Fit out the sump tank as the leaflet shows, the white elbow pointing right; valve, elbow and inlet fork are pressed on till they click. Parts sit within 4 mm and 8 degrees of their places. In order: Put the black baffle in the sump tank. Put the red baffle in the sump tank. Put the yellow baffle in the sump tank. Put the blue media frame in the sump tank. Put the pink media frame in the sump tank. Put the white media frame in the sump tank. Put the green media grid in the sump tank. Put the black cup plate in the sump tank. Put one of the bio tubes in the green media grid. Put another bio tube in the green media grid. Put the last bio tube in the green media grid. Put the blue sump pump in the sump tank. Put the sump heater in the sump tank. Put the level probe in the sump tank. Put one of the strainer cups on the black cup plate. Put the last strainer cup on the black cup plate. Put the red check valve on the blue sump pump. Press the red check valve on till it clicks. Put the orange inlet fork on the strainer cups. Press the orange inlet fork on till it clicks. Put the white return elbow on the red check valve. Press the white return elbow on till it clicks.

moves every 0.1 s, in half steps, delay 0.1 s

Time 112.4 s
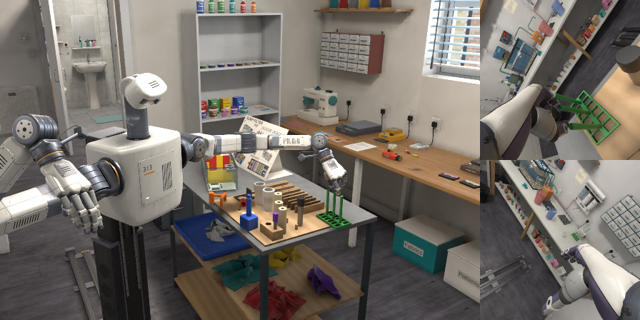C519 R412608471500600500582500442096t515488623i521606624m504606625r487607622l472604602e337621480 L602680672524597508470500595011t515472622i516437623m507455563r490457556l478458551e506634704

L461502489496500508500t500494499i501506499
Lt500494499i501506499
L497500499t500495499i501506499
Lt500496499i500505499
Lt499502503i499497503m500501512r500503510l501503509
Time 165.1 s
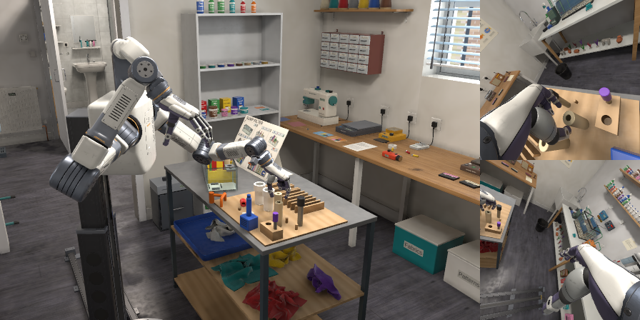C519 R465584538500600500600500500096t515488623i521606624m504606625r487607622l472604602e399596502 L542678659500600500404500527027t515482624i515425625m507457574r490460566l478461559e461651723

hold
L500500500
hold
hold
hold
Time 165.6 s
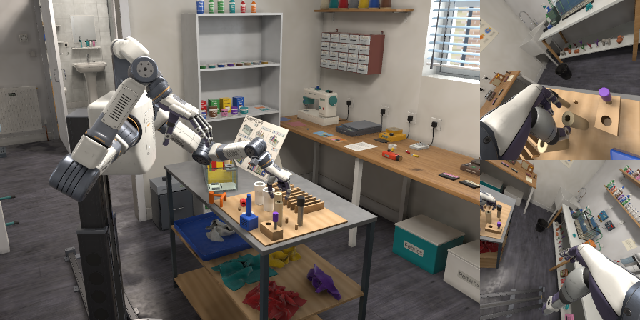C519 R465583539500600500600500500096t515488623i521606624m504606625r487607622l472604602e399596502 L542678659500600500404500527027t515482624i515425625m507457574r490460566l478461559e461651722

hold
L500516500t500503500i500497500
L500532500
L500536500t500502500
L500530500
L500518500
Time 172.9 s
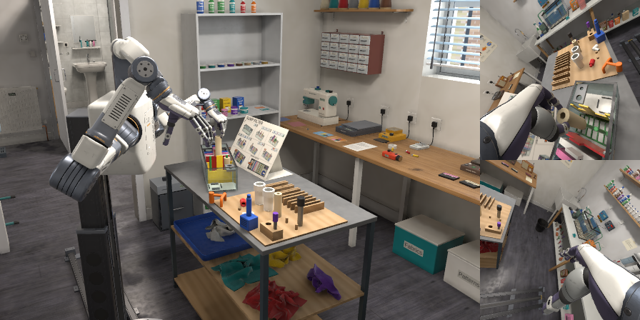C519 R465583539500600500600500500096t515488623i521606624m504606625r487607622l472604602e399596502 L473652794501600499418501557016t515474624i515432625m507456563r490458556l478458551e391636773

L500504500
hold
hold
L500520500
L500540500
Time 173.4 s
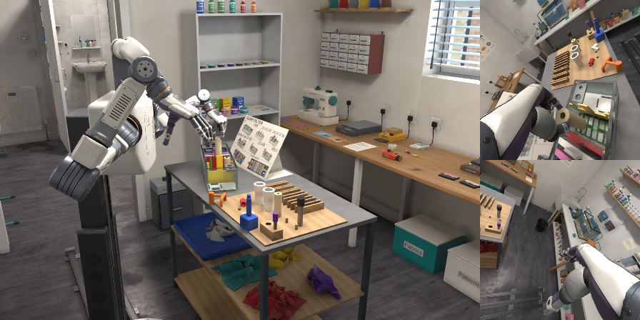C519 R465583539500600500600500500096t515488623i521606624m504606625r487607622l472604602e399596502 L473653794500600499418501557016t515474624i515432625m507456563r490458556l478458551e391636773

L500550500
L500552500e488514489
L500554500
L498554501
L498552501
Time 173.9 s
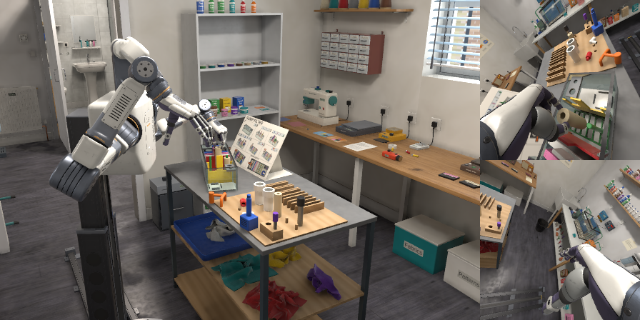C519 R465583539500600500600500500096t515488623i521606624m504606625r487607622l472604602e399596502 L473668794500600499418501557016t515474624i515432625m507456563r490458556l478458551e389640770

L500552500
L499544498
L500536500
L500528500502500499500
L500522500
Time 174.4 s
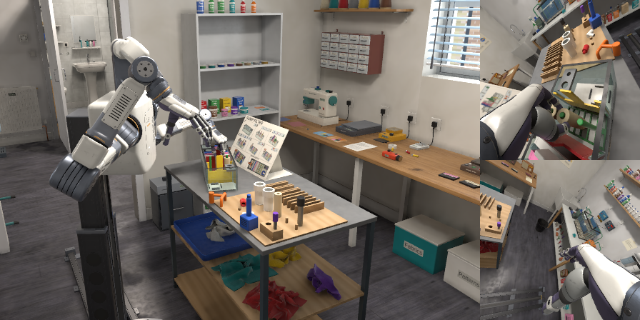C519 R465583539500600500600500500096t515488623i521606624m504606625r487607622l472604602e399596502 L472679794500600499418501557016t515474624i515432625m507456563r490458556l478458551e389645767

hold
hold
L500506500
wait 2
L500502500t502487497i502512497m500499500r500499500
L500496500t501496499i501504499m500499500
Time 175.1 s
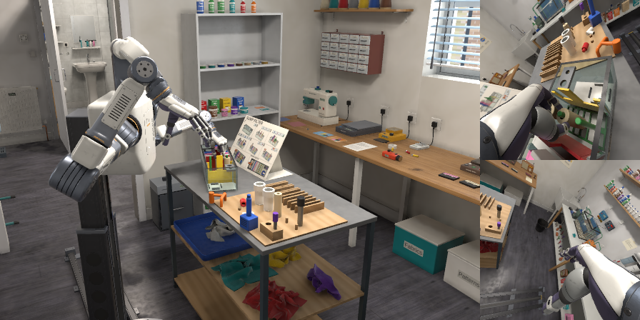C519 R465584539500600500600500500096t515488623i521606624m504606625r487607622l472604602e399596502 L473682794501600500418501557015t515475624i515432625m507456563r490458556l478458551e389645766

L500482500t500501500i500499500m500501500r500501500
L500462500t500503500i500497500m500501500r500501500
L499438498t500505500i500496500
L502424493t500514500i500487500m500501505r500500503l501502502
L519438467500494500500t500512500m500500506r500501504l500501503
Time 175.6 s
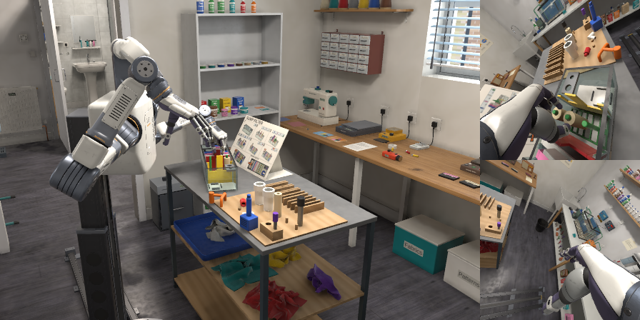C519 R465583539500600500600500500096t515488623i521606624m504606625r487607622l472604602e399596502 L473672794501600500418501557022t515479624i515428625m507456563r490459556l478458551e388643768

L541460437500490500500t500508500m500500506r500501507l500502506
L554484418498488501500t500502500m499500506
L557502410498486501500m499500505r500500504l500500503
L558512406500486500500r500500502l501500502
L556512406499486498500r500500502
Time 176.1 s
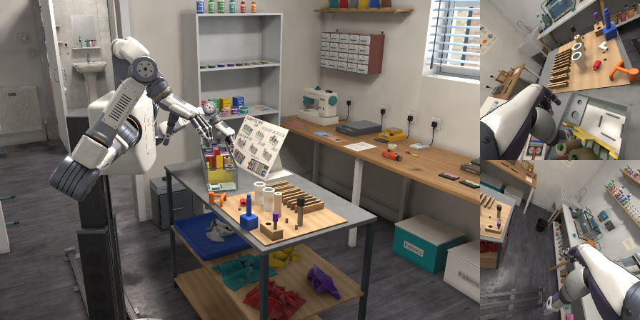C519 R465583539500600500600500500096t515488623i521606624m504606625r487607622l472604602e399596502 L485665774500600500413500549037t515489624i515417625m506457573r490460564l478460558e391644768

L556510406499486498500m500500501
L558510406500486500500l500500501
L560510405500484500500
L560510405497484499500
L558510406497486499500
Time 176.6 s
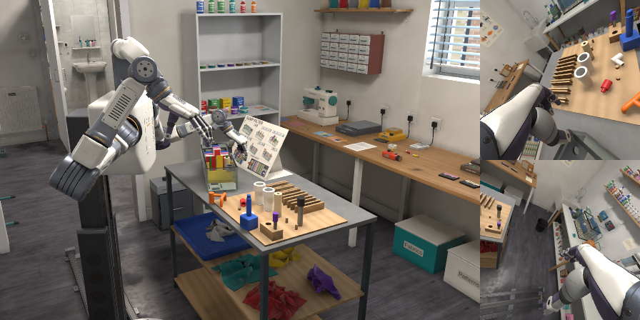C519 R465583539500600500600500500096t515488623i521606624m504606625r487607622l472604602e399596502 L501668749500600500407500536037t515489624i515417625m506457574r490460566l478461559e401647767

L556510406500486500500
L556510406500486500500
L558512406499486498500
L559512408499486498500
L557510408500486500500e574532430
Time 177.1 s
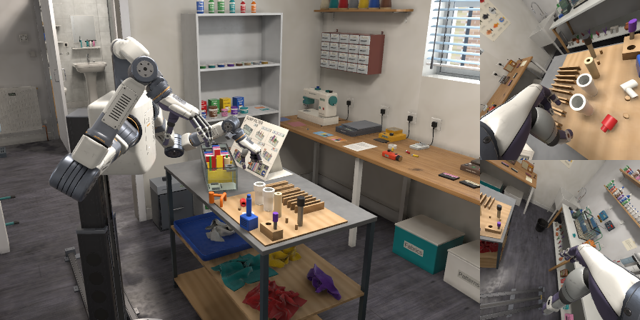C519 R465583539500600500600500500096t515488623i521606624m504606625r487607622l472604602e399596502 L517671723500600500403500523037t515489624i515417625m506457574r490460566l478461559e420654757

L558510406500486500500
L556510406500486500500
L556510406500486500500
L558510406500486500500
L556510411500486500500
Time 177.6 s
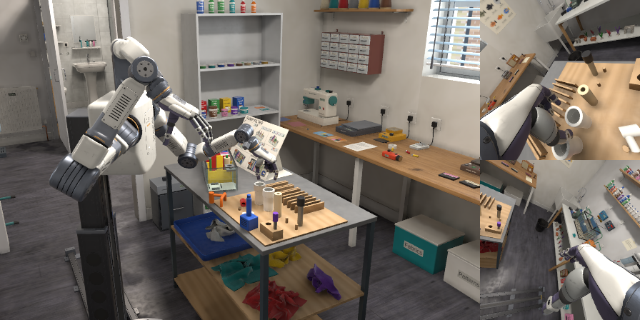C519 R465583539500600500600500500096t515488623i521606624m504606625r487607622l472604602e399596502 L533674697500600500400500510037t515489624i515417625m506457574r490460566l478461559e441660737

L550512419499488498500
L534518443499490498500
L517524469
L507516489
L501506497
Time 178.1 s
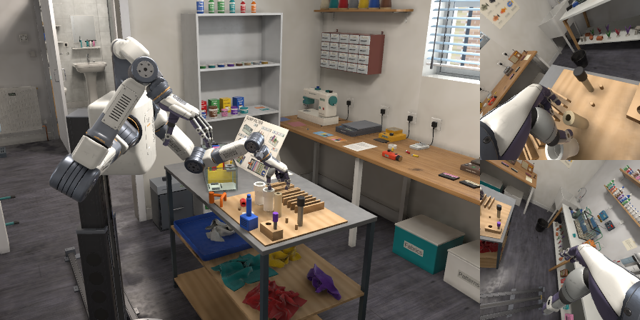C519 R465584538500600500600500500096t515488623i521606624m504606625r487607622l472604602e399596502 L543678681500600500400500501037t515489624i515417625m506457574r490460566l478461559e451660721

hold
hold
hold
L500518500t500495500i500505500
L501534502
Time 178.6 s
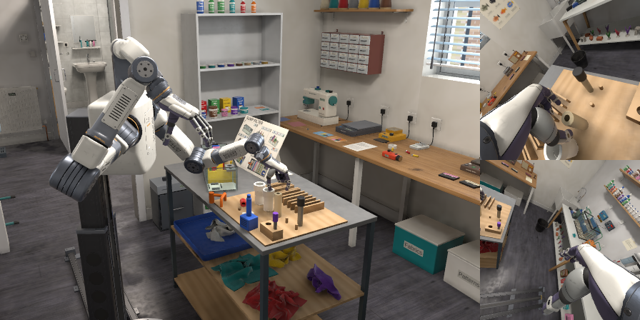C519 R465583539500600500600500500096t515488623i521606624m504606625r487607622l472604602e399596502 L543679681500600499400500501037t515489625i515418625m506457574r490460566l478461559e451660721

L501538502502500499500i500505500
L501528502t500496500i500505500
L500514500t500496500i500505500
Lt500496500i500504500
Lt500496500i500504500
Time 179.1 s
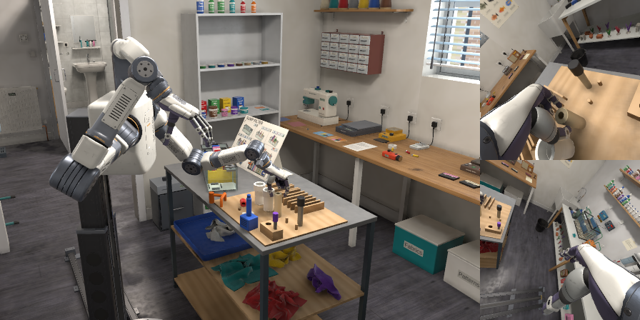C519 R465583539500600500600500500096t515488623i521606624m504606625r487607622l472604602e399596502 L543686681500600500400500501026t515482625i516426625m506457574r490460566l478461559e449662720

L500500500t500496500i500504500
Lt499496500i499504500
Lt499495500i499504500
Lt500495500i500504500
L500498500t500499500i500501500
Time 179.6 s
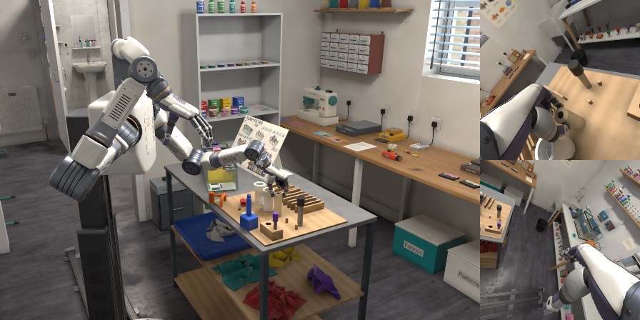C519 R465583539500600500600500500096t515488623i521606624m504606625r487607622l472604602e399596502 L543686681500600500400500501019t515477625i515430625m506457574r490460566l478461559e449662720

L500488500t501493498i501508498m500500499r500500499l501500499
L500476500t502487496i502514496m500500497r500500497l501500497
L500454500t501483495i502517495
L501432502t501484496m500500497r500500497l501500497
L497414505t501484496m500500497r500500497l500500498
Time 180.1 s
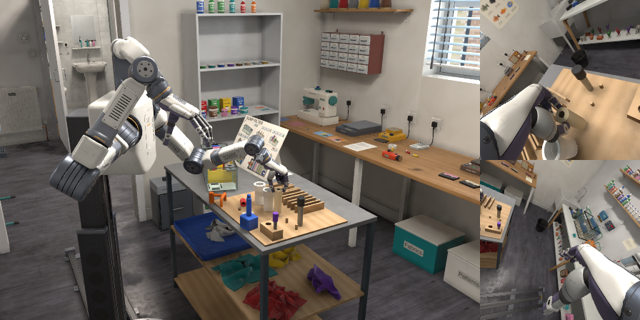C519 R465583539500600500600500500096t515488623i521606624m504606625r487607622l472604602e399596502 L543679681501600500400501501016t515475624i515432625m506457571r490460563l479461557e450661720

L492406509500502500500m500500497l500500498
L481410525500508500500m500500497r500500497l500500498
L468424544500514500500
L455444563498518501500m500500497r500499497l500499498
L445464576499522503500
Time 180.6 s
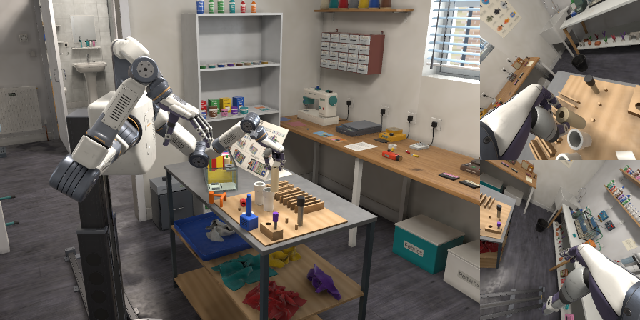C519 R465584538500600500600500500096t515488623i521606624m504606625r487607622l472604602e399596502 L538656688501600500400501509016t515475624i515432625m506457567r490460559l479460554e455655725

L437476587501524502500m500500497r500499498l500499498
L436484588500526500500
L437488585500526500500
L436488588501526502500i503516496m500499499r499499499l500499499
L436488590501526502500
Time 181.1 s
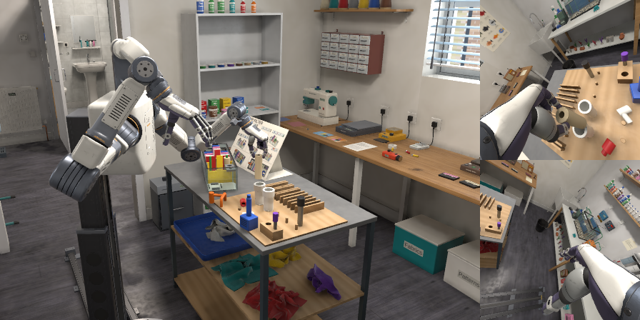C519 R465583539500600500600500500096t515488623i521606624m504606625r487607622l472604602e399596502 L520651712501600500405501531016t515475624i515432625m506457564r490459557l478459551e442654745

L436486588498526501500
L436486588498526501500m500499500r500498499
L437488587501526502500
L437488587501524502500e444484535
L436486588501526502500e445484530
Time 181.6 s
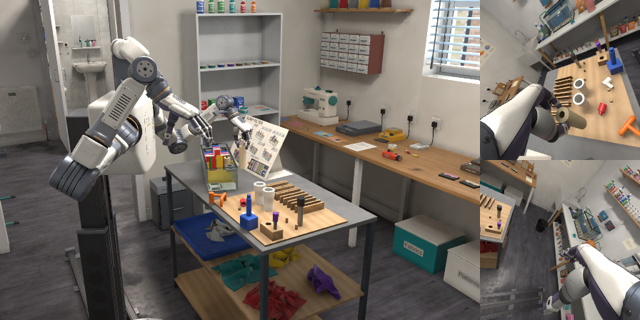C519 R465583539500600500600500500096t515488623i521606624m504606625r487607622l472604602e399596502 L505647733501600499414501552016t515475624i516432625m506455563r490457556l478458551e423650761

L437488587501526502500e437466541
L437488587501526502500e437460541
L436488588500526500500e437456539
L436486588500526500500e436448537
L437486587501524502500e445446532
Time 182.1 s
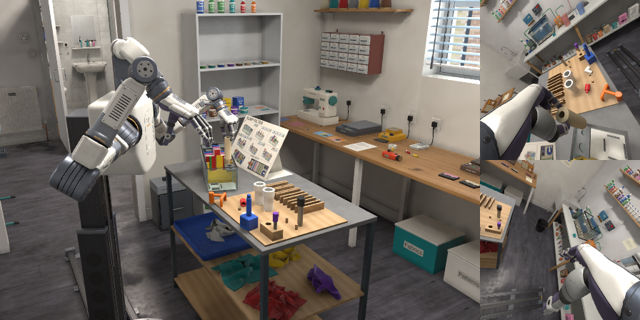C519 R465584539500600500600500500096t515488623i521606624m504606625r487607622l472604602e399596502 L485644760501600499431501573016t515475624i516432625m506455563r490457556l478458551e406641771

L437486585501524502500e450444528
L436490583501526502500e453444525
L439492585501526502500e461442523
L447506576501522502500e468450517
L455520563501518502500e472460511
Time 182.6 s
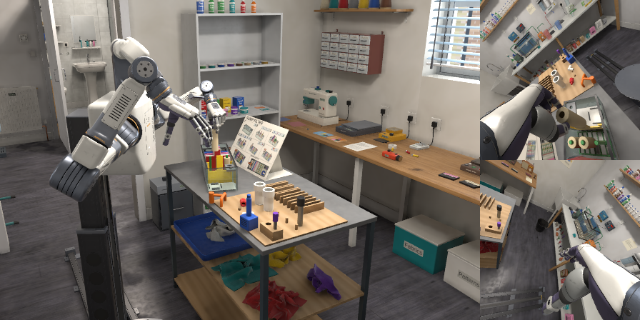C519 R465584539500600500600500500096t515488623i521606624m504606625r487607622l472604602e399596502 L470641781500600499448501586016t515475624i516432625m506455563r490457556l478458551e392627778

L468534544501514502500e477474505
L481542527502508499500e482486502
L491536511502504499500e487494500
L497526503e494498500
L500512500
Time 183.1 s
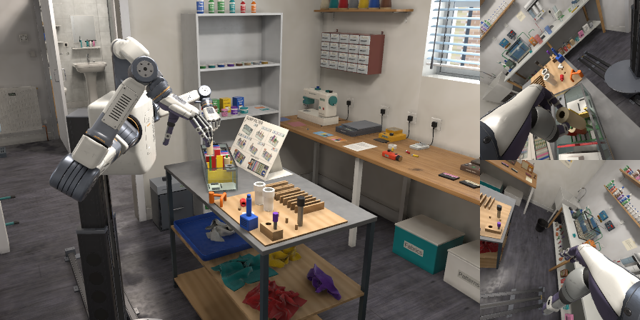C519 R465583539500600500600500500096t515488623i521606624m504606625r487607622l472604602e399596502 L462650792500600499458501591016t515475624i516432625m506455563r490457556l478458551e386620779

L500504500
hold
hold
hold
L500500500
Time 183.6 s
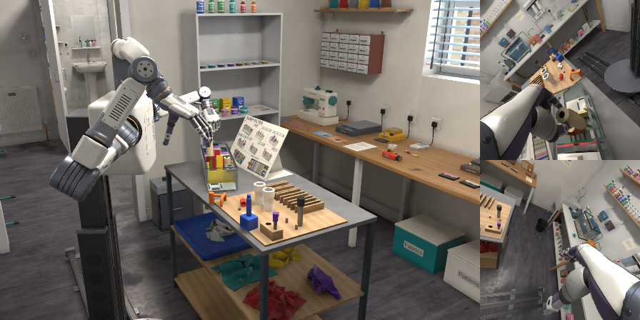C519 R465583539500600500600500500096t515488623i521606624m504606625r487607622l472604602e399596502 L462651792500600500458501591016t515475624i516432625m506455563r490457556l478458551e386620779

L501502502498500501500
L503502503
L503502503498500501500
L501504504497500499500
L501508502
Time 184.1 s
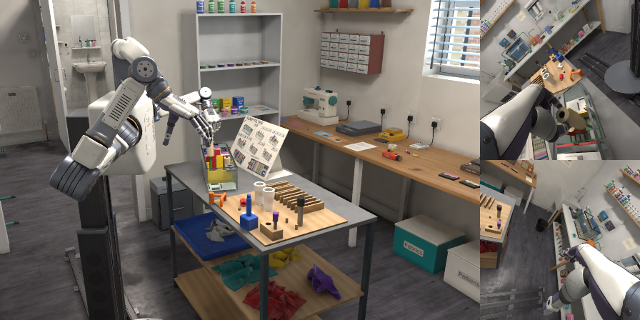C519 R465583539500600500600500500096t515488623i521606624m504606625r487607622l472604602e399596502 L462652792500600498458502591016t515475624i516432625m506455563r490457556l478458551e387620780

L500510500
L499510498
L500508500
hold
hold
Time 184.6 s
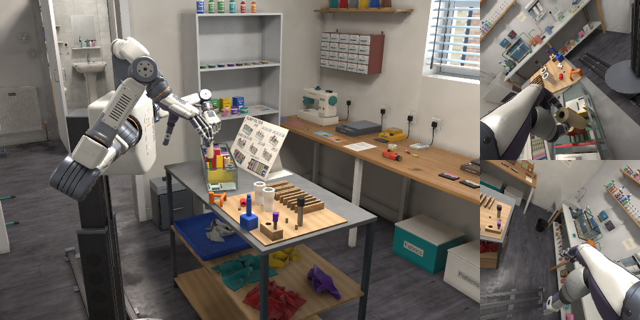C519 R465583539500600500600500500096t515488623i521606624m504606625r487607622l472604602e399596502 L462654793500600497458502591016t515475624i516432625m506455563r490457556l478458551e386621779

Lt502484496
hold
hold
L500520500
L500540500
L500550500
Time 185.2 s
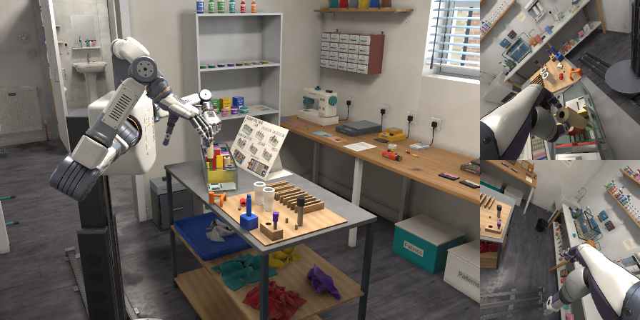C519 R465583539500600500600500500096t515488623i521606624m504606625r487607622l472604602e399596502 L462656793501600498458502591016t516475624i516432625m506455563r490457556l478458551e386621779

L500552500
L500554500498500501500
L500554500e499504498
L500552500
L498552501
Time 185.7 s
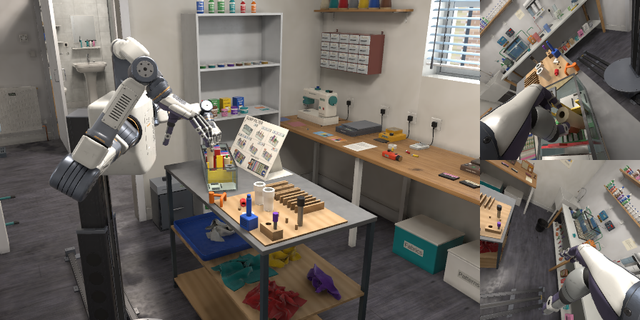C519 R465583539500600500600500500096t515488623i521606624m504606625r487607622l472604602e399596502 L462669793500600497458503591016t516475624i516432625m506455563r490457556l478458551e386624778

L500544500
L500534500t502486497i501514496
L500528500t502488498i501513497
L500522500t501493499i500507499m500500499
L500512500t500494499
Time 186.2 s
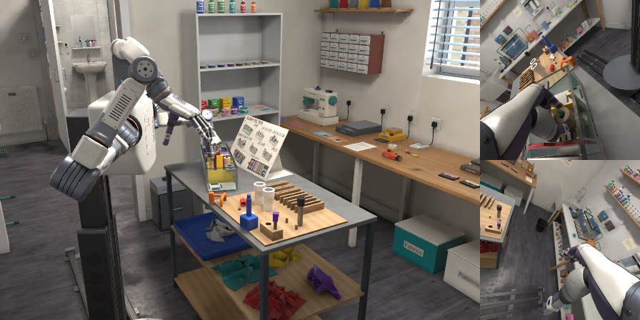C519 R465583539500600500600500500096t515488623i521606624m504606625r487607622l472604602e399596502 L462681792500600497458503591017t516475624i515432625m506455563r490457556l478458551e387627777

L500504500t500492498i501508498m501500500
Lt500491498i502510497
Lt500489498i502512497
Lt500487497i502513497
Lt500485496i502514496m499500500
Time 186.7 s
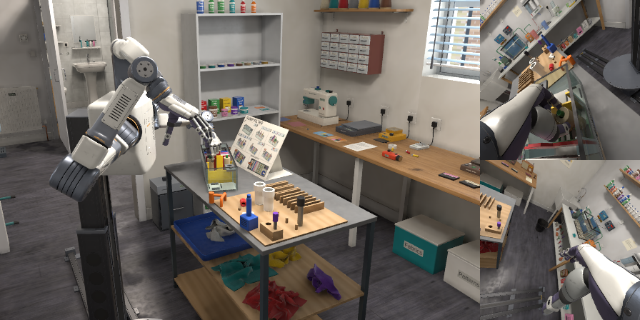C519 R465583539500600500600500500096t515488623i521606624m504606625r487607622l472604602e399596502 L462683792500600497458503591017t516475624i515432625m507455563r490457556l478458551e387627777

Lt500488497i502511497
L500498500t500496499i500504499m501500500
L500492500t500502500i500499500m501500500
L500480500t500504500i500497500
L500466500t500505500i500495500
L500446500t500506500i500493500m499501505r500502504l500502504
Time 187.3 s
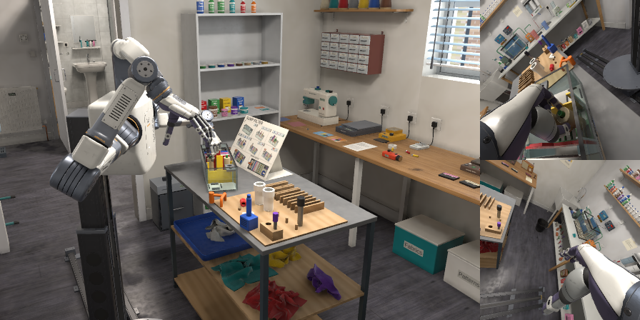C519 R465583539500600500600500500096t515488623i521606624m504606625r487607622l472604602e399596502 L462681793500600497458503591020t516477624i515430625m507455563r490457556l478458551e387627777

L500432494i500495500m499501506r500501503l500501503e494480506
L506440465500498500500t499503500m499500506r500502507l501502506
L510458432500496500500t499501500m500500506r500501504l501500503
L513476408500496500500m500501505r500500504l500500503
L513492397500496500500m500501504r500500502l500500502e477518486
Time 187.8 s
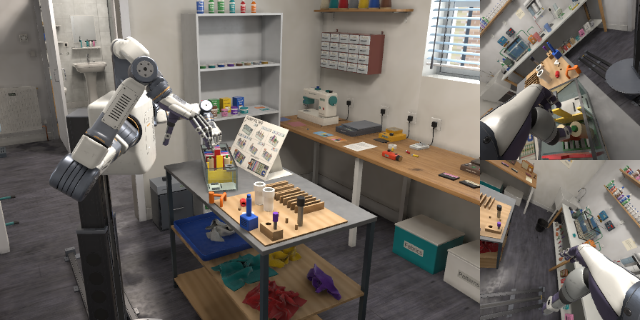C519 R465583539500600500600500500096t515488623i521606624m504606625r487607622l472604602e399596502 L463668787500600497457503590028t516483624i515424625m506456569r490459561l478460556e383625777

L515500395500494500500r500500502e480514490
L515500395500494500500e487512492
L513502395498494501500r500500502l501500501e494510494
L513502395498494501500r500501501
L515500395500494500500r500501501
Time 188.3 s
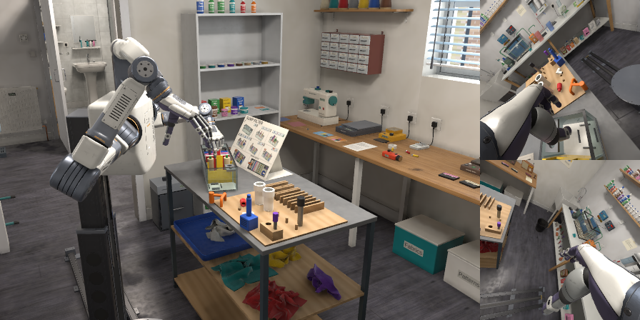C519 R465583539500600500600500500096t515488623i521606624m504606625r487607622l472604602e399596502 L467665757500600498452502588028t515483624i515424625m506457574r490459565l478461558e379629774

L517500396499494498500l500500501
L521500395499494498500
L524500398e545472521
L529500400500496500500
L533500406500494500500
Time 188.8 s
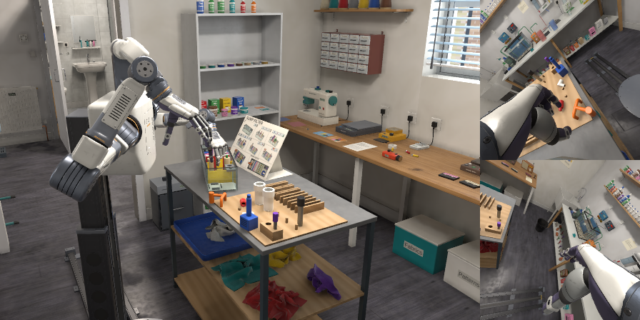C519 R465583539500600500600500500096t515488623i521606624m504606625r487607622l472604602e399596502 L472665727500600499448501586028t515483624i515424625m506457574r490460566l479461560e386626777

L533500420499494498500e578456521
L529502440497496499500e561506500
L527502447498496501500e550564478
L531500440500496500500e557596461
L543500425500496500500e577600446
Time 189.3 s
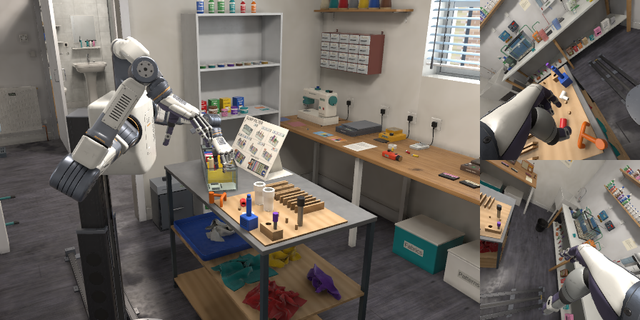C519 R465584539500600500600500500096t515488623i521606624m504606625r487607622l472604602e399596502 L480666707499600498444501583028t515483624i515424625m506457574r490460566l479461560e405624779

L554500412500494500500e594594432
L556500406502494499500
L554498407502494499500
L553498410
L554500412499494498500
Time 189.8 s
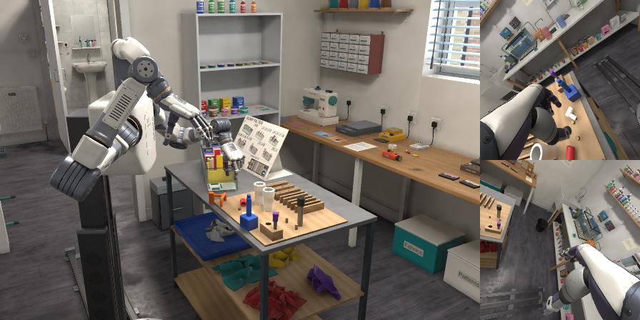C519 R465584539500600500600500500096t515488623i521606624m504606625r487607622l472604602e399596502 L494666684499600499440500580028t515483624i515424625m506457574r490460566l479461560e429647761

L555500409499494498500
L554504412500494500500
L549516417
L535526438501496497500
L517534469
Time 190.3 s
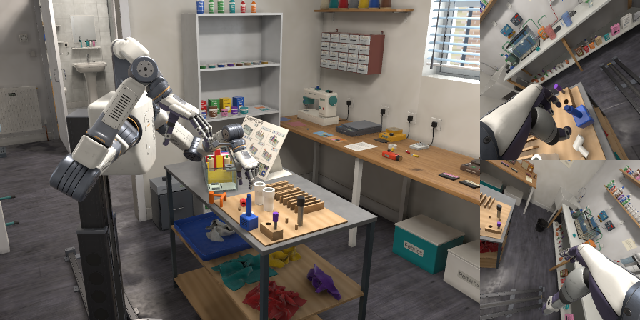C519 R465584539500600500600500500096t515488623i521606624m504606625r487607622l472604602e399596502 L508667660499600500437500578028t515483624i515424625m506457574r490460566l479461560e449653738

L506532492
L501518502
hold
hold
hold
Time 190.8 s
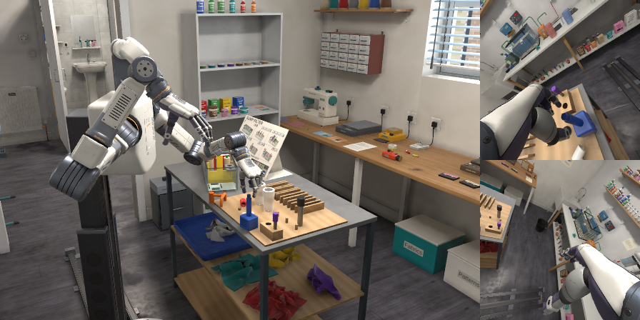C519 R465583539500600500600500500096t515488623i521606624m504606625r487607622l472604602e399596502 L511673655500600500436500577028t515483624i515424625m506457574r490460566l479461560e450655735

hold
hold
L498518501500502500500t500495500i500504500
L500536500500504500500
L502536499i500504500
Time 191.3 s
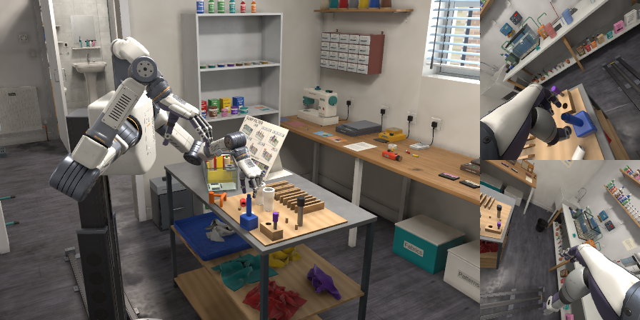C519 R465583539500600500600500500096t515488623i521606624m504606625r487607622l472604602e399596502 L510674655500600500436500577027t515482624i515424625m506457574r490460566l479461560e449656735

L501528497500502500500t500496500i500504500
L499516498i500504500
Lt500496500i500504500
Lt500496500i500504500
Lt500496500i500504500
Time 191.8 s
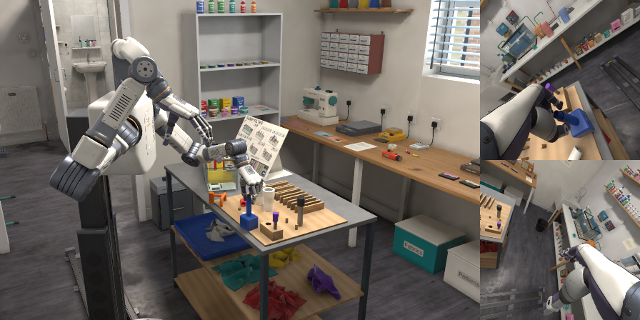C519 R465583539500600500600500500096t515488623i521606624m504606625r487607622l472604602e399596502 L511681655500600500438500578017t515476624i515430625m506457574r490460566l479461560e447657735

Lt500496500i500504500
Lt500496500i500504500
Lt500501500i500504500
L500498500i500504500
L500488500i501504500
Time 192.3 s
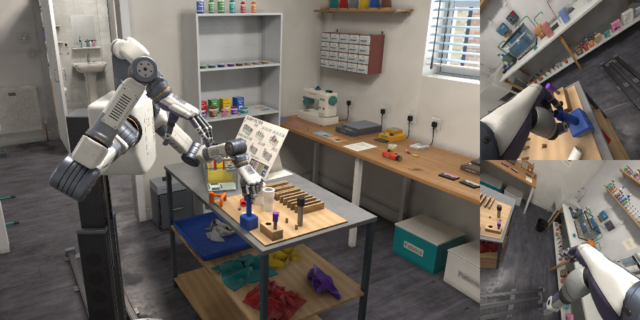C519 R465583539500600500600500500096t515488623i521606624m504606625r487607622l472604602e399596502 L511680655500600500438500578011t515472625i515436625m506457574r490460566l479461560e447657735

L499474504i501505500
L495454516500502500500t500493499i500505499l500500499
L489440531500506500500t501487497i501510496m500500497r500500497l500500497
L480438555500508500500t501482495i502514494l501500497
L471446574500510500500t501485495i502513495m500500497r500500497
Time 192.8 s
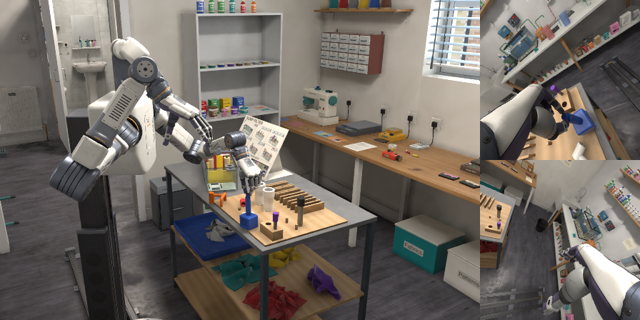C519 R465584539500600500600500500096t515488623i521606624m504606625r487607622l472604602e399596502 L509671659500600500439501579003t515468623i516443624m506457573r490460565l478460559e449654738

L474462569500508500500t499508502i498491503m500500499r500500499l501500500
L486486536501504502500t499505503i499494504m500500503r500500503l500500503
Lt499503503i499496503
Lt500498501i500502501
Lt500495500i500505500
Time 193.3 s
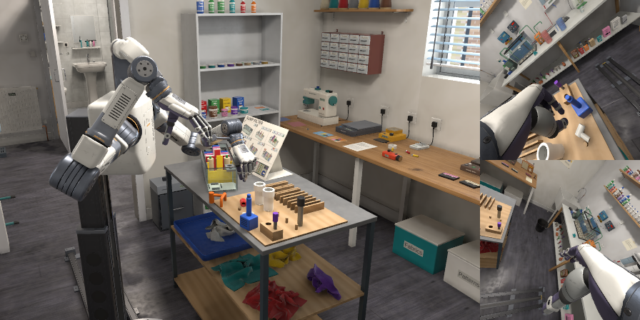C519 R465583539500600500600500500096t515488623i521606624m504606625r487607622l472604602e399596502 L504663671500600500444500583001t515466624i516443626m506457573r490460565l479461559e445649749

L500500500t500494500i501505500
hold
L498496501t500508500i499493500
L500484500t500521500i498478500
L501468497t500521500i498477500
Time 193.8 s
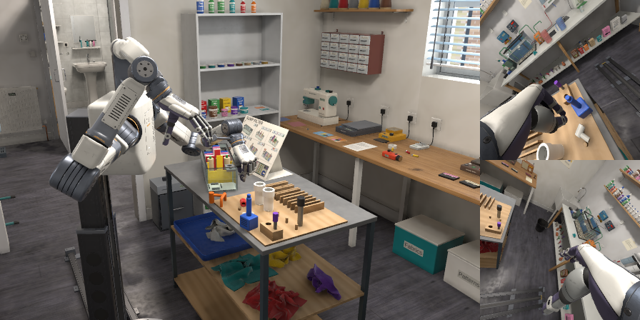C519 R465583539500600500600500500096t515488623i521606624m504606625r487607622l472604602e399596502 L504663671500600500444500583000t515462625i517447626m506457574r490460566l479461560e445649749

R499500498 L499456498i499484499
L500454500i500494499
L500464500
L500476500
L500488500
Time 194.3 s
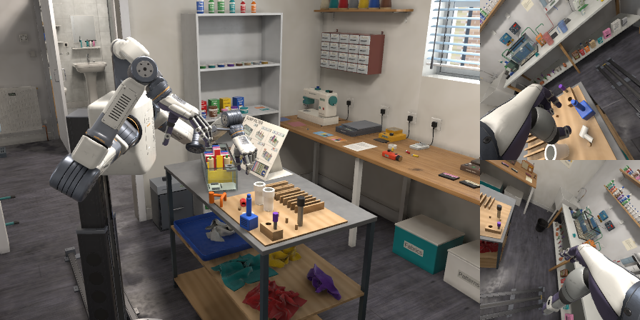C519 R465583539500600500600500500096t515488623i521606624m504606625r487607622l472604602e399596502 L505653671500600500443500582027t515482625i515424625m506457574r490460566l479461560e450645748

hold
L500500500
hold
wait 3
L501482497
L503472491500502500500
